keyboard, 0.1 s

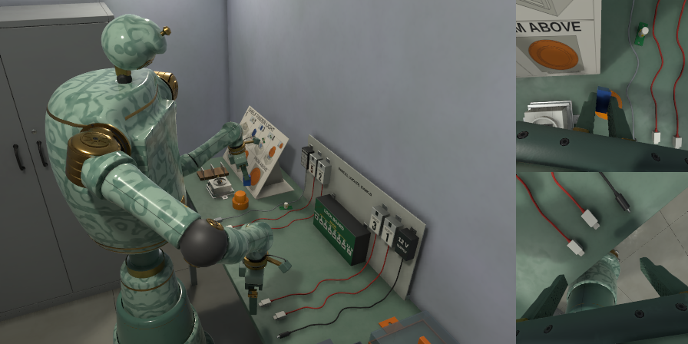R 2 883 822, 0 100 0, -9 0 -100, 110. L -40 850 1434, 25 97 4, 15 0 -99, 18. Base. Camera 1780, 1 50 87, 100 -1 0

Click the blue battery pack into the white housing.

L> a17 r3 w10 e9 x17
